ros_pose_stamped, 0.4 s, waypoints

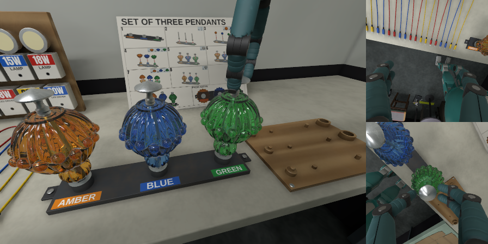R 383 -172 182, 0 0 -100, 74 -68 0, 42, tips 0 -30 145, 12 29 146, -12 29 147. L 335 372 292, 0 0 -100, 7 -100 0, 126, tips 0 75 145, 12 -74 147, -12 -74 147. Base. Head -18 32. Camera 193 -28 243, 80 -26 -53, -31 -95 0
right_pose: {position: {x: 0.3827, y: -0.1724, z: 0.1818}, orientation: {x: -0.915, y: -0.403, z: 0.002, w: 0.000}}
right_gripper: {position: 0.0423}
right_thumb: {thumb_x: 0.0000, thumb_y: -0.0301, thumb_z: 0.1453}
right_index: {index_x: 0.0115, index_y: 0.0293, index_z: 0.1461}
right_middle: {middle_x: -0.0115, middle_y: 0.0294, middle_z: 0.1466}
left_pose: {position: {x: 0.3353, y: 0.3717, z: 0.2920}, orientation: {x: 0.999, y: 0.035, z: -0.001, w: 0.001}}
left_gripper: {position: 0.1261}
left_thumb: {thumb_x: 0.0000, thumb_y: 0.0751, thumb_z: 0.1454}
left_index: {index_x: 0.0115, index_y: -0.0741, index_z: 0.1465}
left_middle: {middle_x: -0.0115, middle_y: -0.0741, middle_z: 0.1465}
base: {forward: 0.0000, left: 0.0000, turn_left: 0.000}
head: {pan: -0.312, tilt: 0.563}

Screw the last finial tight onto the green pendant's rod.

right_pose: {position: {x: 0.3821, y: -0.1741, z: 0.1824}, orientation: {x: -0.635, y: -0.773, z: 0.004, w: 0.003}}
right_gripper: {position: 0.0431}
right_thumb: {thumb_x: 0.0000, thumb_y: -0.0300, thumb_z: 0.1454}
right_index: {index_x: 0.0115, index_y: 0.0294, index_z: 0.1461}
right_middle: {middle_x: -0.0115, middle_y: 0.0295, middle_z: 0.1465}
left_pose: {position: {x: 0.3352, y: 0.3718, z: 0.2921}, orientation: {x: 0.999, y: 0.035, z: -0.001, w: 0.000}}
base: {forward: -0.0001, left: 0.0000, turn_left: 0.000}
